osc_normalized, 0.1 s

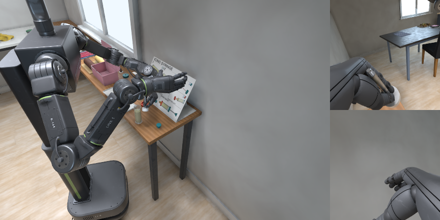R 521 -284 1365, 57 82 -12, 82 -56 5, 81, tips 13 -8 104, 18 87 105, 3 88 105, -10 88 102, -24 87 86. L 432 -48 1040, -47 -30 -83, -36 92 -13, 0, tips 12 -28 104, 18 -38 104, 6 -44 104, -9 -35 47, -18 -36 42. Base. Camera 351 -905 1725, 17 75 -64, 98 -22 0

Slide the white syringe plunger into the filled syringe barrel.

[-0.016, 0.079, -0.148, 0.006, 0.016, 0.032, -1.00, 0.000, 0.000, 0.000, 0.000, 0.000, 0.000, 0.000, 0.000, 0.000, 0.000, 0.000, 0.000, 0.000, 0.000, 0.000, 0.028, 0.040, 0.109, -0.136, 0.021, 0.146, 1.00, 0.000, 0.000, 0.000, 0.000, 0.000, 0.000, 0.000, 0.000, 0.000, 0.000, 0.000, 0.000, 0.000, 0.000, 0.000, 0.000, 0.000, 0.000]
